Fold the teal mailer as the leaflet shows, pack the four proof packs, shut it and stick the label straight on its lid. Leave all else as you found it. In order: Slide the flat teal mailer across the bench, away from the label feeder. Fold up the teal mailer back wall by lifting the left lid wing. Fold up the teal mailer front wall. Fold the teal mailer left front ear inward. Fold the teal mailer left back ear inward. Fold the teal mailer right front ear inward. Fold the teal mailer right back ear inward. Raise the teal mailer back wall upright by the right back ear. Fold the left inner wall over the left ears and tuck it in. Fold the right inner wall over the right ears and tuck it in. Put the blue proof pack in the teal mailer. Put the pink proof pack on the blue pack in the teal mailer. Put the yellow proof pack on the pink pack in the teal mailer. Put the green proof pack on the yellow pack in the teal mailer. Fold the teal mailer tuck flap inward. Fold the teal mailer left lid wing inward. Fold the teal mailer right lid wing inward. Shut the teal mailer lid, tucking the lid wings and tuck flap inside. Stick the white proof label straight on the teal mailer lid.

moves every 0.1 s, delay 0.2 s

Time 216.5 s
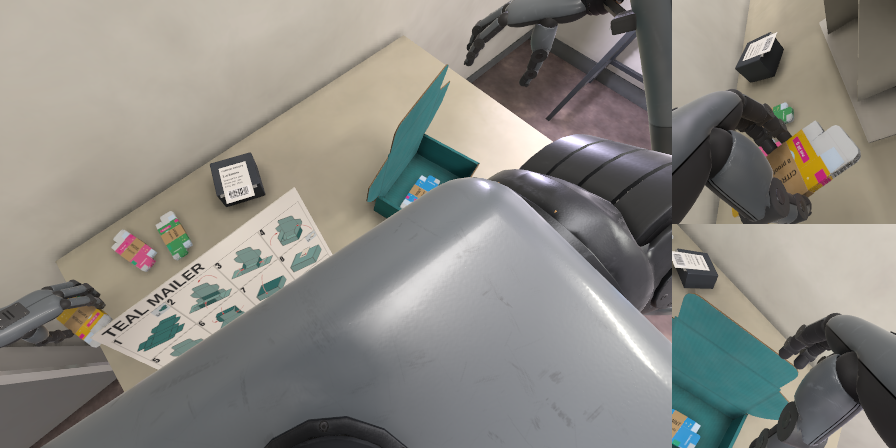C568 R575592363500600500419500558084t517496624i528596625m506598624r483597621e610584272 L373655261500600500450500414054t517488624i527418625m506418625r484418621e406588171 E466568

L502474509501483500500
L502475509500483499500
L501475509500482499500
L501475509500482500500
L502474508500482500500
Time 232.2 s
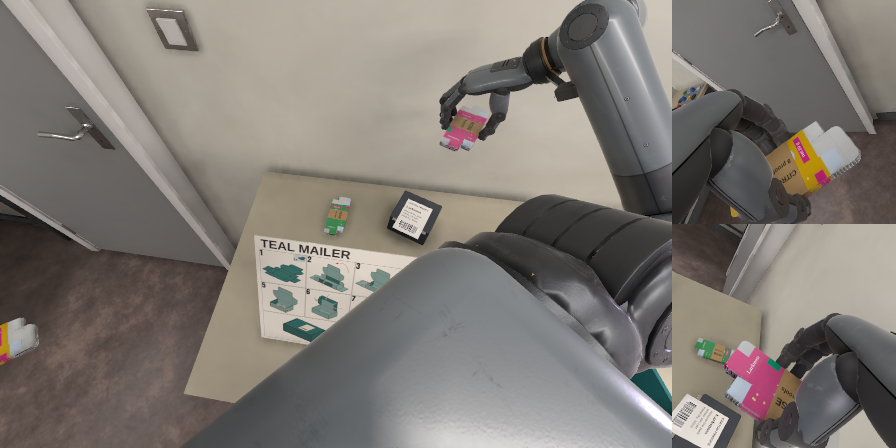C559 R566595364499600501415499552054t517511624i527581624m506582624r484581621e608585276 L373615265500600501550500413054t516488624i527418625m506418624r484418621e411589161 E462559

Li501507500r499502500
Li501507499r499502500
Lt502487499i501507499r499502500
Li501507499r499502500 B500500498
Li501507500r499502500 B500500491
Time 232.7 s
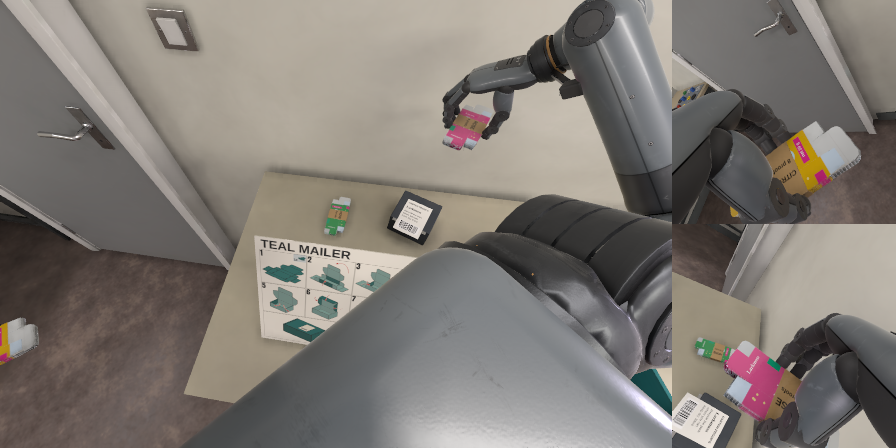C559 R567595364500600500415499553054t517511624i527581624m506582624r484581621e608585276 L374615265500600500550500413054t516488624i527418625m506418624r484418621e412589160 E462559

Li501507500r499502500 B500500480
R501500500 Li501507500r499502500 B500500468
L501499501t500487499i501507500r499502500 B500500458
R502500500 Li501507500r499502500 B500500450
L501500501i501507500r499502500 B500500443
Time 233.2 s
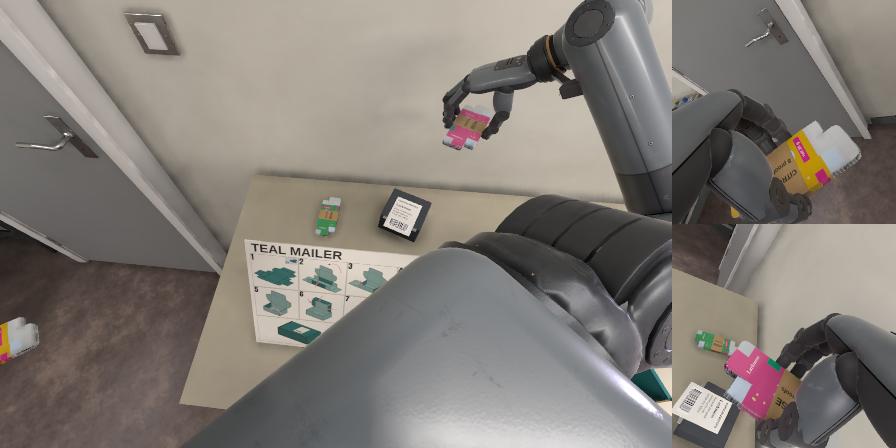C559 R567595364500600500415500553054t517511624i527581624m506582624r484581621e608585277 L374615265500600501550500413054t517488624i527417625m506418624r484419621e413589159 E462559

R501500499 Li501507499r499502500 B500500436
Li501507499r499502500 B500500430
Li501507499r499502500 B500500425
R501500500 Li501507500r499502500 B500500421
L501499501i501507500r499502500 B500500418
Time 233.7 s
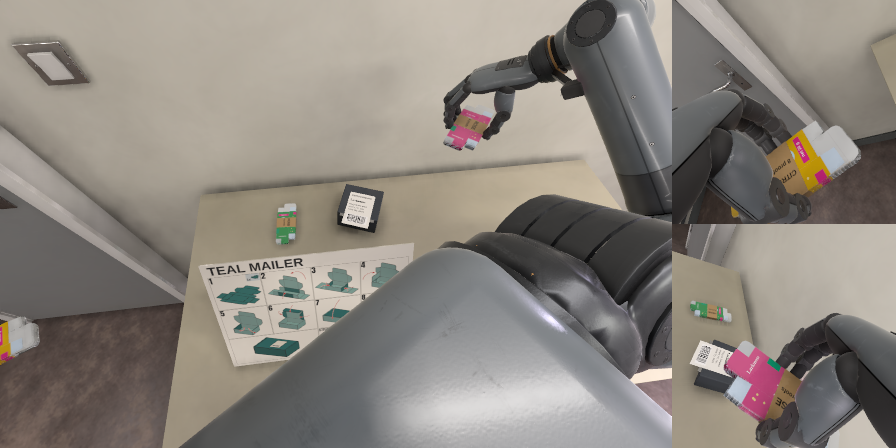C559 R567595364500600500415500553054t517511624i527581624m506582624r484581621e607585278 L374615265500600500550500413054t517488624i527418625m506418624r484418621e413589158 E462559

Li501507500r499502500 B500500417
Li501507500r499502500 B500500418
Lt501487499i501507500r499502500 B500500421
Li501507500r499502500 B500500424
Li501507499r499502500 B500500428
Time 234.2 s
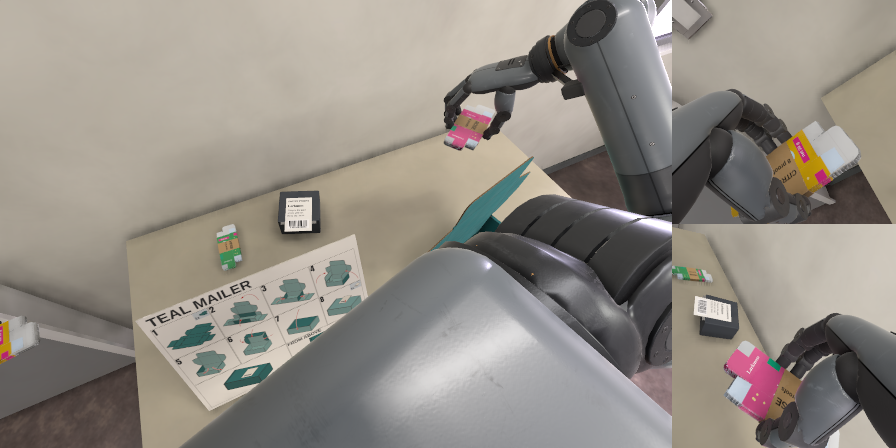C559 R567595364499600500415499553054t517511624i527581624m506582624r484581621e607585278 L374615266500600500550500413054t517488624i527418625m506418624r484418621e413589158 E462559

Li501507499r499502500 B500500434
Li501507499r499502500 B500500441
L499500499i501507500r499502500 B500500449
Li501507500r499502500 B500500458
R499500500 Li501507500r499502500 B500500467
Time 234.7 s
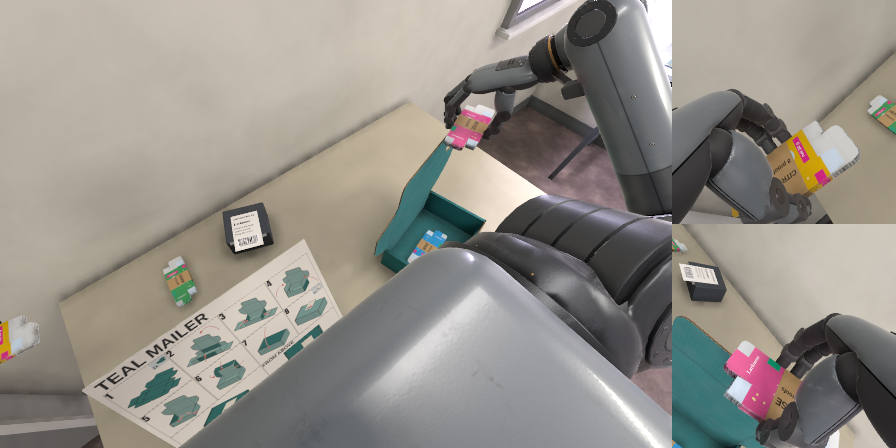C559 R567595364499600500415499553054t517511624i527581624m506582624r484581621e607585277 L374615266500600500550500413054t517488624i527418624m506418624r484418621e412589159 E462559

R498500500 L500500499i501507500r499502500 B500500477
Li501507500r499502500 B500500487
R498499500 L499500498i501507500r499502500
R499499500 Li501507500r499502500
Li501507499r499502500
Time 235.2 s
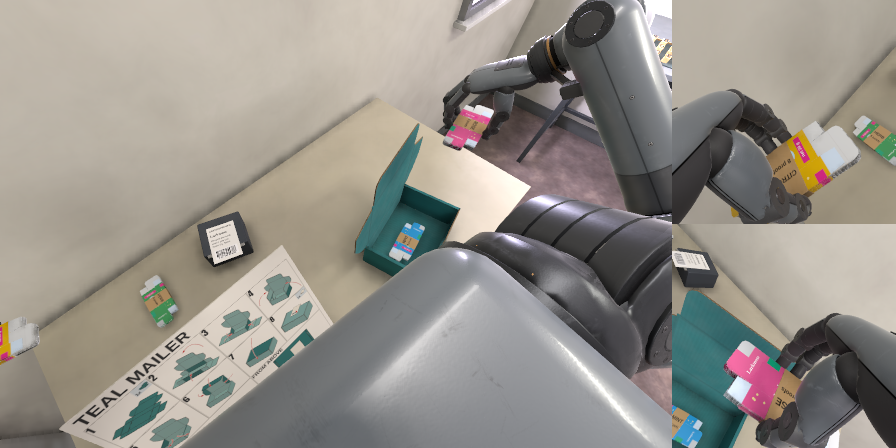C559 R567595364499600500415499553054t517511624i527581624m506582624r484581621e608585276 L374615265500600500550500413054t517488624i527418625m506418624r484418621e411589160 E462559

Li501507499r499502500
Li501507499r499502499
Li501507500r499502499
Li501507500r499502500
Li501507500r499502500
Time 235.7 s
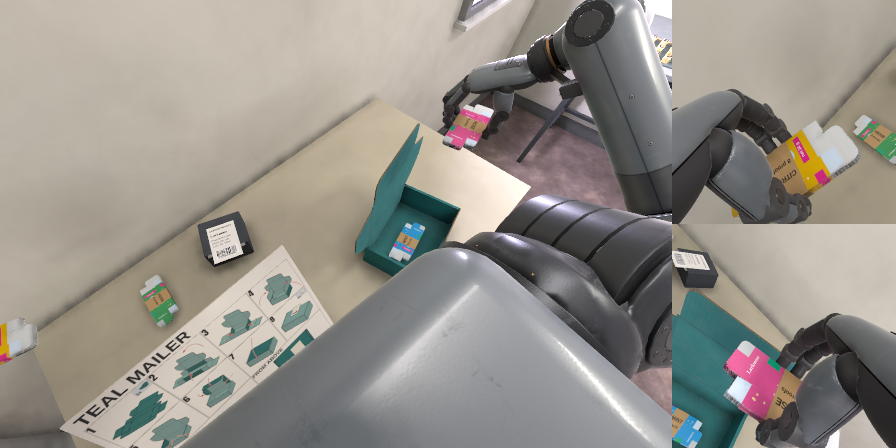C559 R567595364500600500415499553054t517511624i527581624m506582624r484581621e608585276 L373615265500600500550500413054t517488624i527418625m506418624r484419621e412589160 E462559

L500500500i501507500r499502500
Li501507500r499502500
Li501507500r499502500 E502505
Li501507500r499502500 E508520
Li501507499r499502500 E515536
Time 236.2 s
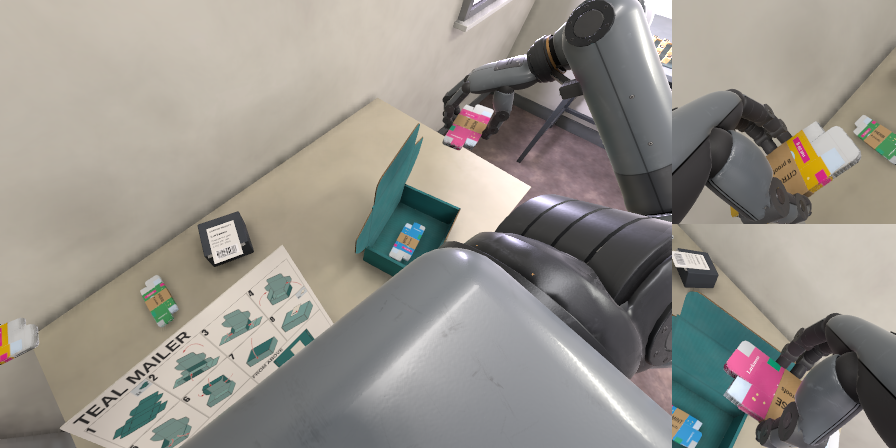C559 R567595364500600500415499553054t517511624i527581624m506582624r484581621e608585276 L374615265500600500550500413054t517488624i527418625m506418624r484418621e412589160 E462559

Li501507499r499502500 E516539
Li501507499r499502500
Lt502486499i501507500r499502500
Li501507500r499502500
Li501507500r499502500
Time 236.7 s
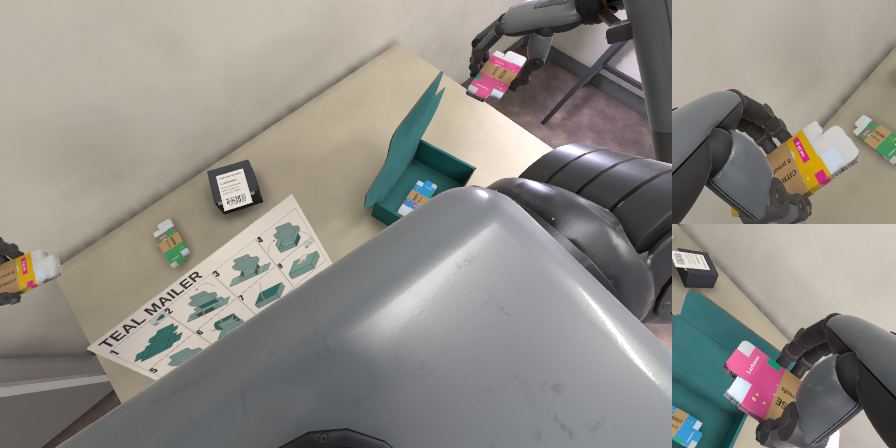C568 R575593363500600500418499558054t517511624i527581624m506582624r484581621e611582272 L376613275500600500544500410054t517488624i527418625m506418624r484418621e407587169 E466567

Lt501487499i501508500r499502500
Li501508500r499502500
Li501508499r499502500
R499503499 Li501507499r499502500
R498512498 Li501507499r499502500
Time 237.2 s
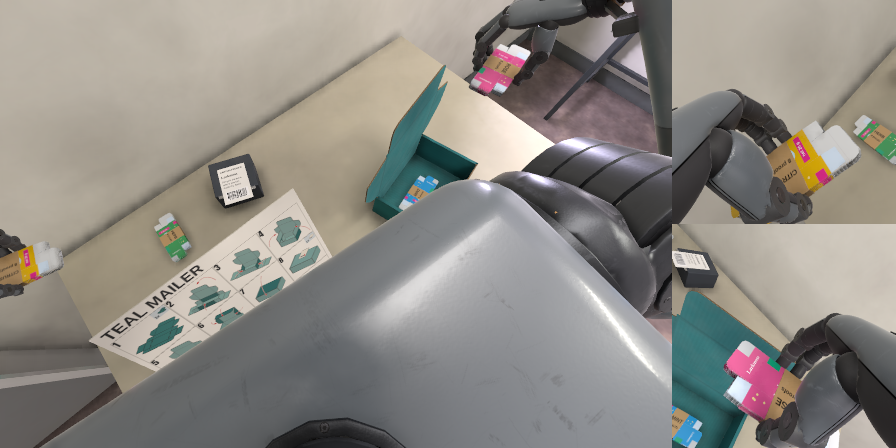C568 R575593362500600500419499558054t517511624i527581624m506582624r484581621e611582271 L376613276500600500544500410054t518488624i527417625m506418624r484419621e407587169 E466568

R496524496 Lt500487499i501507500r499502500
R494536493 Li501507500r499502500
R493544491 Li501507500r499502500
R492547491 Li501507500r499502500
R492547491 Li501507500r499502500
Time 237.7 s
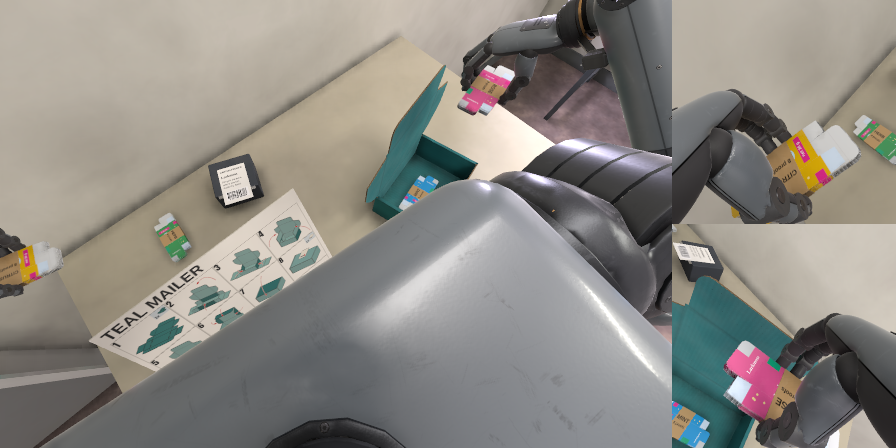C568 R573605360500600500419500558054t517511624i527581624m506582624r484581621e609585267 L376613276500600500544500410054t517488624i527417625m506418624r484419621e407587169 E466568

R492547492 Li501507500r499502500
R492546492 Li501507499r499502500
R492546491 Li501507499r499502500
R492547491 Li501507499r499502500
R492547491500499500500 Li501507500r499502500
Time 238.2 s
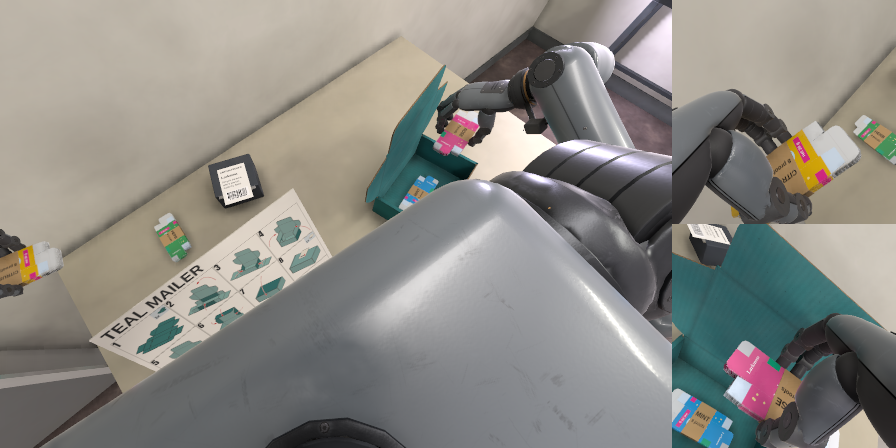C568 R569631356500600500419500558054t517511624i527581624m506582624r484581621e604591258 L376613276500600500544500410054t517488624i527418625m506418624r484419621e407587169 E466568

R492546492 Li501507500r499502500
R493546493 Li501507500r499502500
R494543494 Li501507500r499502500
R496535496 Li501507500r499502500
R499523499 Li501507500r499502500
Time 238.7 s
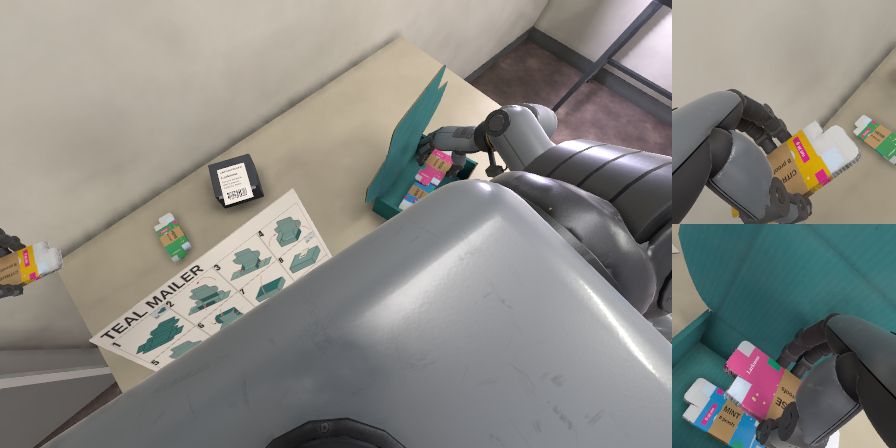C568 R566656352500600500418500558054t517511624i527581624m506582624r484581621e598597253 L376613276500600500544500410054t517488624i527418625m506418624r484419621e407587169 E466568

R500511499 Li501507499r499502500
Li501507499r499502500
Li501507499r499502500
R500499500 Li501507500r499502500
R500503500 Li501507500r499502500
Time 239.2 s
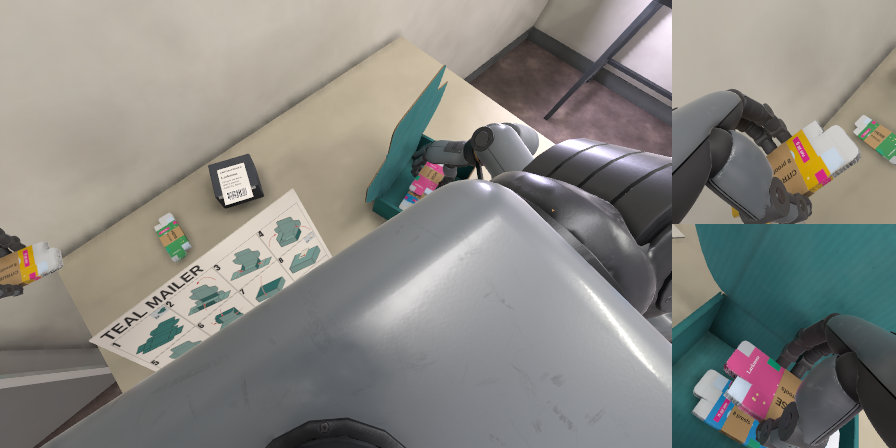C568 R565665351500600500418500558054t517511624i527581624m506582624r484581621e595599253 L376613276500600500544500410054t517488624i527418624m506418624r484419621e407587169 E466568

R500511501 Li501507500r499502499
R500521501 Li501507500r499502499
R500532501 Li501507500r499502500
R500535500 Li501507500r499502500
R499529500 Li501507499r499502500
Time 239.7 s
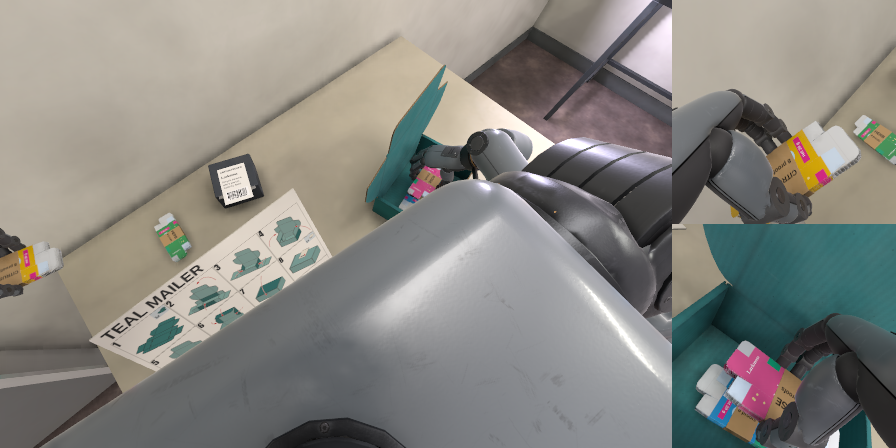C568 R565671352500600500418500558054t517511624i527581624m506582624r484581621e594600255 L376613276500600500544500410054t517488624i527418625m506418624r484419620e407587169 E466568

R500519500 Li501507499r499502500
R500509499 Li501507500r499502500
Li501507500r499502500
Li501507500r499502500
R500500500 Li501507499r499502500
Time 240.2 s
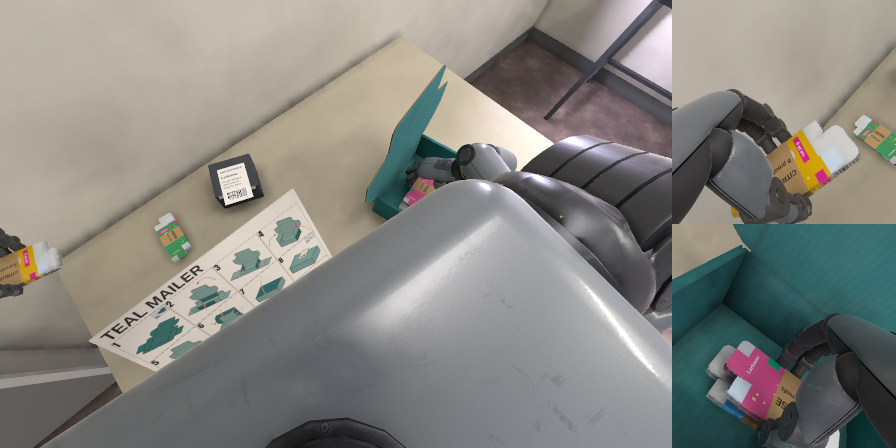C568 R565683351500600500418500558054t517511624i527581624m506582624r484581621e591604257 L376613276500600500544500410054t517488624i527418625m506418624r484419621e407587169 E466568

Li501507500r499502500
R500503500 Li501507500r499502500
R500504500 Li501507500r499502500
R500505500 Lt500487498i501507499r499502500
R500505500 Li501507499r499502500
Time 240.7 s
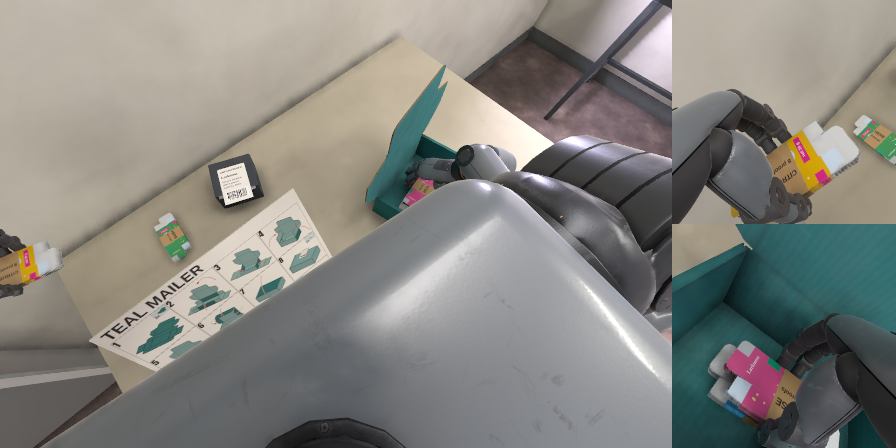C568 R565683351500600500418500558054t517511624i527581624m506582624r484581621e591604257 L376613276500600500544500410054t517488624i527418625m506418624r484419621e407587169 E466568

R500505500 Li501507500r499502500
R500505500 Li501507500r499502500
R500500500 Li501507500r499502500
Li501507500r499502500
Lt501487499i501507500r499502500
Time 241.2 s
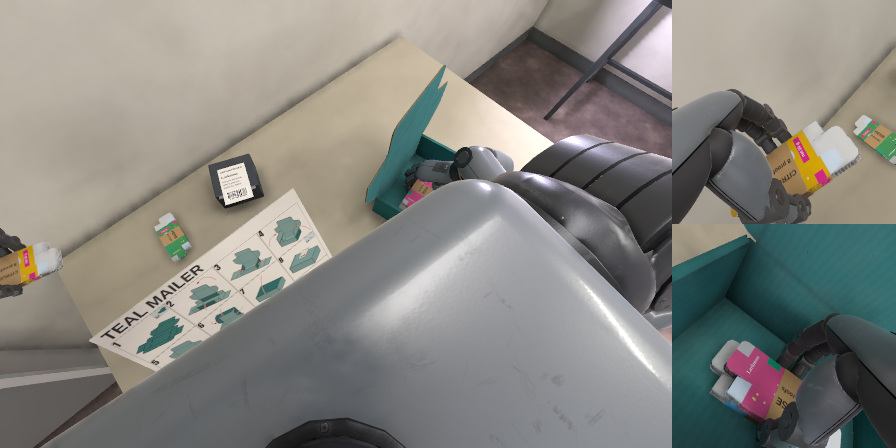C568 R565685352500600500418500558054t517511624i527581624m506582624r484581621e591604259 L376613276500600501544500410054t517488623i527418625m506418624r484418621e407587169 E466568

Li501507499r499502500
Li501507499r499502500
Li501507499r499502500
Rt500513499i500491500r500498499 Li501507500r499502500
Rt500506500i500496500m500499500r500499500 Li501507500r499502500
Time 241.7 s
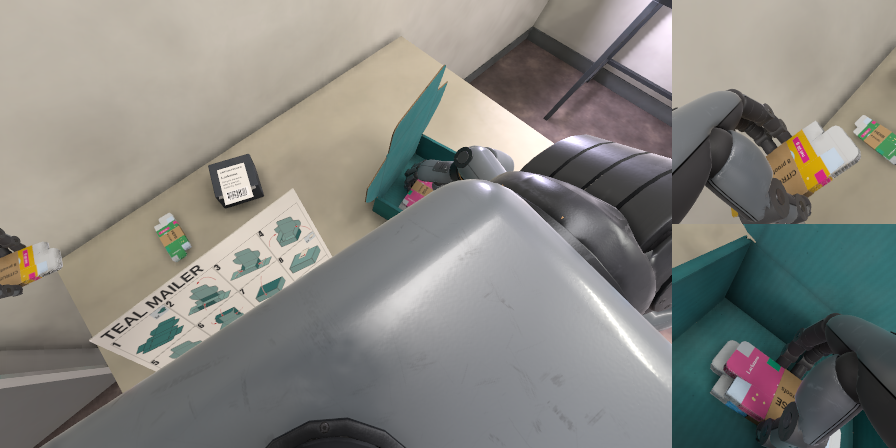C568 R565685351500600500418500558054t517511624i527581624m506582624r484581621e591604258 L376613276500600500544500410054t517488623i527418625m506418624r484418621e407587169 E466568

Rt500499500i500500499m500501500r500500501 Li501507500r499502500
Ri500501500r500501500 Li501507500r499502500
Rt500499500i500502500m500502500r500502500 Li501507500r499502500
Rt500498500i500502500m500503500r500503500 Li501507500r499502500
Rt500497500i500503500m500504500r500504500 Li501507500r499502500
Rt500493500i501507500m500507500r499508500 Li501507499r499502500
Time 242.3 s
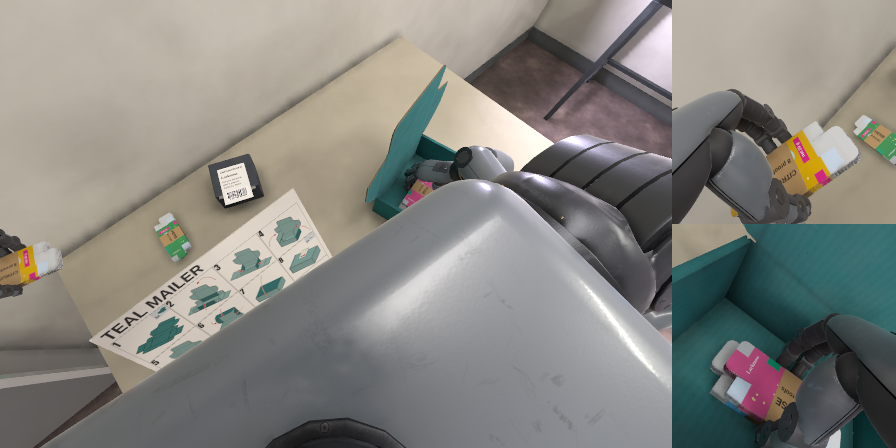C568 R565685351500600500418500558058t517509624i527583625m506583624r484582621e591604258 L376613276500600500544500410054t517488623i527418625m506418624r484418621e407587169 E466568

Rt500495500 Li501507499r499502500
Li501507499r499502500
Ri500502500 Li501507500r499502500
Li501507500r499502500
Li501507500r499502500
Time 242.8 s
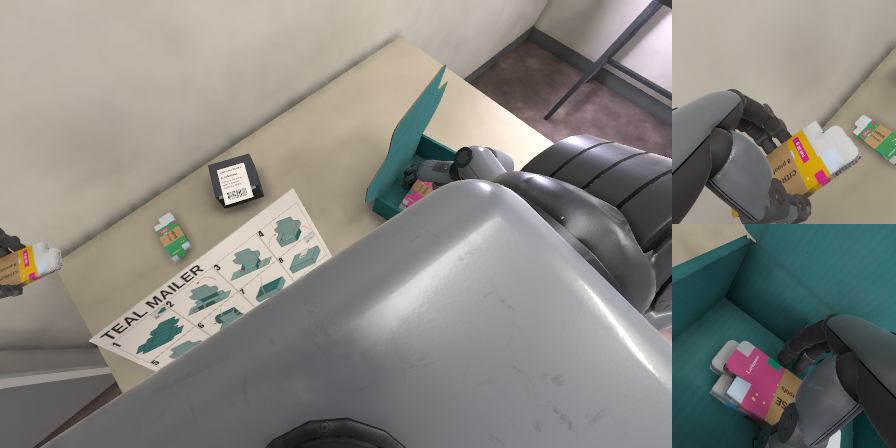C568 R565685351500600500418500558071t516503624i528590625m506590624r484591622e591604258 L376613276500600500544500410054t517488623i527418625m506418624r484418621e407587169 E466568

Li501507500r498502500
Li501507500r498502500
Rm500501500r500501499 Li501507500r498502500
R500494500t500494500i501506500m500507500r499506499 Li501507499r498502500
R500484500 Li501507499r498502500
R501471500 Lt502486499i501507499r498502500
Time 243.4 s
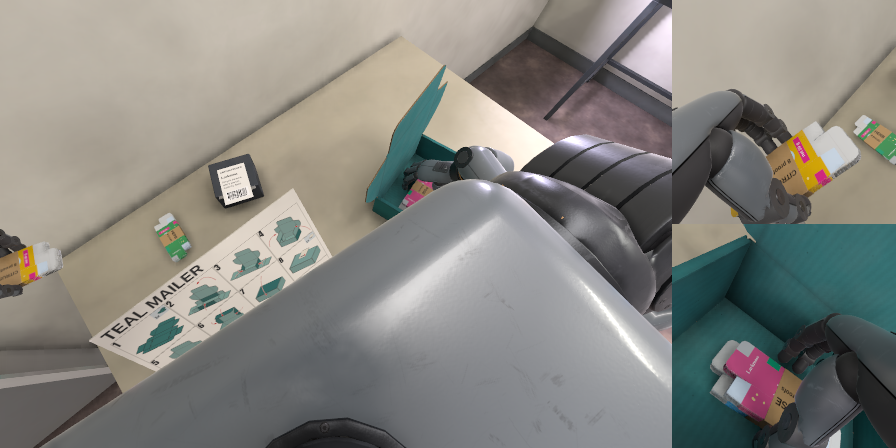C568 R565685351500600500418500558072t516503624i528591625m506591624r483591621e591604258 L376613276500600500544500410054t517488623i527418625m506418624r484418621e407587169 E466568

R501459500m500501500r500502500 Li501507500r498502500
R501453501 Li501507500r498502500
R503452502 Lt501487499i501507500r498502500
R504452503 Li501508500r499502499
R505452505 Li501508500r499502499
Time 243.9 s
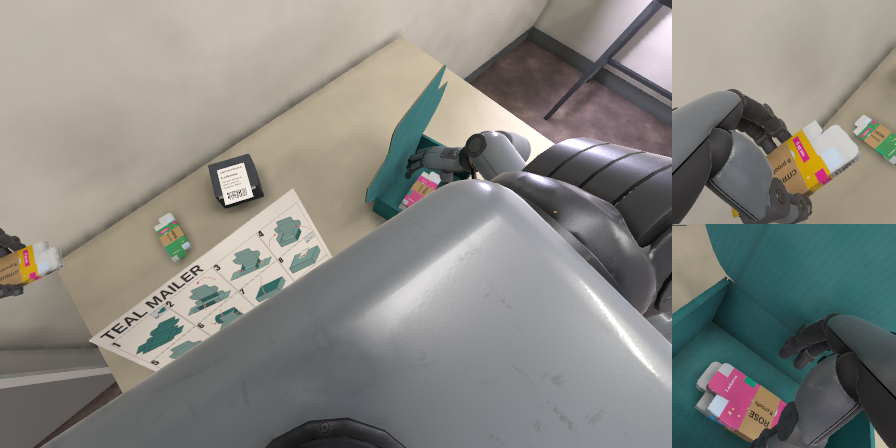C568 R565668352500600500418500558084t516496624i528597625m506597624r483597621e595599255 L376613276500600500544500410054t517488624i527417625m506418624r484418621e407587169 E466568

R506453506e509491503 Li501507500r499502500
R507453507 Li501507500r499502500
R507453508 Lt500487499i501507500r499502500
R508453508 Li501507500r499502500
R508454508500501500500 Li501507500r499502500
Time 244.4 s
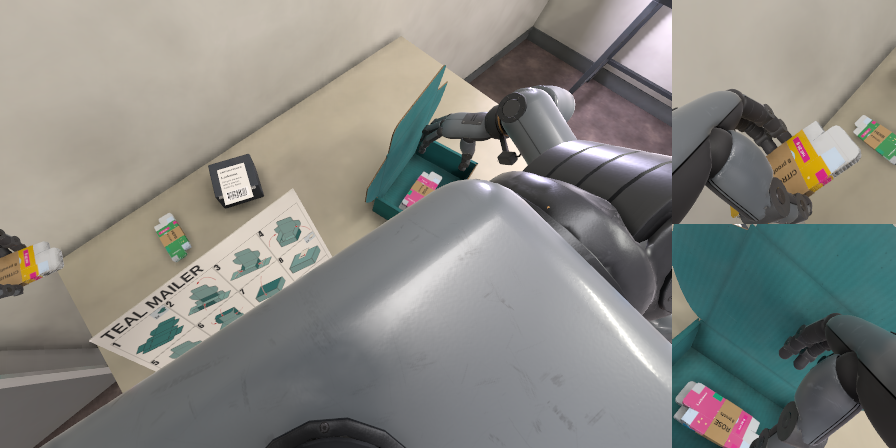C568 R568642354500600500418500558084t516496624i528597625m506597624r483597621e601593255 L376613276500600500544500410054t517488624i527417625m506418624r484419621e407587169 E466568

R508454508 Li501507499r499502500
R508453508 Li501507499r498502500
R508453508 Li501507499r498502500
R508453509 Li501507500r498502500
R508453509 Li501507500r498502500
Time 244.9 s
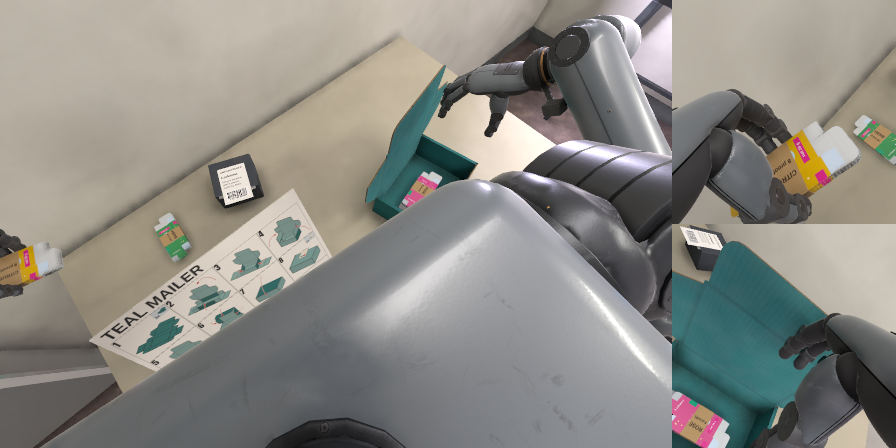C568 R572617358500600500419500558084t516496624i528597625m506597624r483597621e607588261 L376613276500600500544500410054t517488624i527418625m506418624r484419621e407587169 E466568

R507459507 Li501507500r498502500
R505469505 Li501507500r498502500
R503482503 Li501507500r498502500
R501492501 Li501507500r498502500
Li501507500r498502500
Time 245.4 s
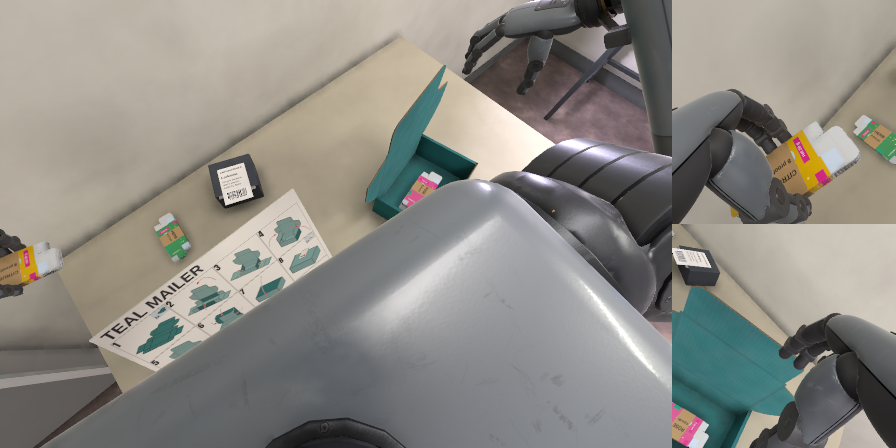C568 R575594362500600500419500558084t516496624i528597625m506597624r483597621e611582270 L376613276500600500544500410054t517488624i527418625m506418624r484418621e407587169 E466568

Li501507500r498502500
R500501500 Li501507499r498502500
Li501507499r498502500
Li501507499r498502500
R500501500 Li501507500m500503500r498502500
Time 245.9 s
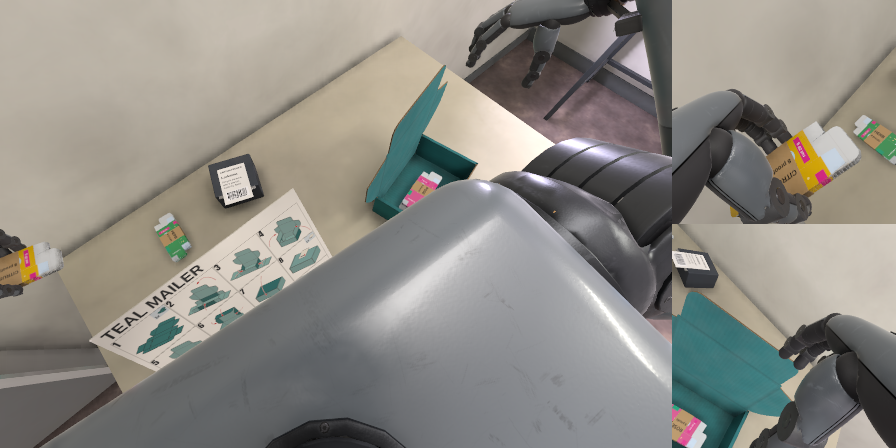C568 R575592362500600500419500558084t516496624i528597625m506597624r483597621e611582271 L376613276500600500544500410054t517488624i527418625m506418624r484418621e407587169 E466568

Li501507500r498502500
Li501507500r498502500
Li501507499r498502500
Li501507499m500504499r498502500
Li501507499r498502500 B500500501
Lt501487499i501507500r498502500 B500500508
